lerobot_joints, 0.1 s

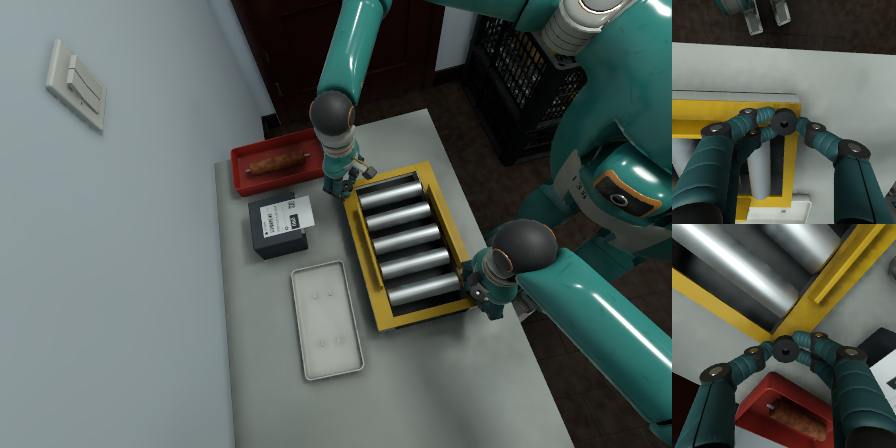R joints 88 83 -76 104 -86 78 -161, 476 -342 875, -1 0 -100, 93 36 -1, 19, tips 0 -18 145, 12 17 146, -12 18 146. L joints 106 38 -82 108 -91 82 163, 401 0 877, 1 1 -100, 34 94 1, 19, tips 0 20 145, 12 -18 146, -12 -14 146. Torso joints 439. Base. Camera 634 30 1547, -12 -41 -90, -84 52 -13
{"right_j1.pos": 88.2, "right_j2.pos": 83.2, "right_j3.pos": -76.4, "right_j4.pos": 103.7, "right_j5.pos": -86.0, "right_j6.pos": 77.5, "right_j7.pos": -160.8, "right_grip.pos": 15, "right_thumb_x.pos": 0.0, "right_thumb_y.pos": -18.2, "right_thumb_z.pos": 145.2, "right_index_x.pos": 11.5, "right_index_y.pos": 16.8, "right_index_z.pos": 145.9, "right_middle_x.pos": -11.5, "right_middle_y.pos": 18.4, "right_middle_z.pos": 146.4, "left_j1.pos": 105.5, "left_j2.pos": 38.0, "left_j3.pos": -82.1, "left_j4.pos": 108.1, "left_j5.pos": -90.9, "left_j6.pos": 81.7, "left_j7.pos": 163.0, "left_grip.pos": 15, "left_thumb_x.pos": 0.0, "left_thumb_y.pos": 20.3, "left_thumb_z.pos": 145.3, "left_index_x.pos": 11.5, "left_index_y.pos": -17.6, "left_index_z.pos": 146.2, "left_middle_x.pos": -11.5, "left_middle_y.pos": -14.4, "left_middle_z.pos": 146.4, "t1.pos": 438.9, "forward.pos": 0.0, "left.pos": 0.0, "turn_left.pos": 0.0}

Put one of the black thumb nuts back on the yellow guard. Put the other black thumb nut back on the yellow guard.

{"right_j1.pos": 88.1, "right_j2.pos": 83.2, "right_j3.pos": -76.4, "right_j4.pos": 103.7, "right_j5.pos": -86.0, "right_j6.pos": 77.4, "right_j7.pos": -160.7, "right_grip.pos": 3, "right_thumb_x.pos": 0.0, "right_thumb_y.pos": -2.7, "right_thumb_z.pos": 139.1, "right_index_x.pos": 11.5, "right_index_y.pos": 6.4, "right_index_z.pos": 142.6, "right_middle_x.pos": -11.5, "right_middle_y.pos": 5.3, "right_middle_z.pos": 141.5, "left_j1.pos": 105.5, "left_j2.pos": 38.0, "left_j3.pos": -82.1, "left_j4.pos": 108.2, "left_j5.pos": -90.8, "left_j6.pos": 81.6, "left_j7.pos": 163.1, "left_grip.pos": 3, "left_thumb_x.pos": 0.0, "left_thumb_y.pos": 4.6, "left_thumb_z.pos": 139.3, "left_index_x.pos": 11.5, "left_index_y.pos": -4.6, "left_index_z.pos": 141.7, "left_middle_x.pos": -11.5, "left_middle_y.pos": -5.4, "left_middle_z.pos": 143.1, "t1.pos": 438.8, "forward.pos": 0.0, "left.pos": 0.0, "turn_left.pos": 0.0}
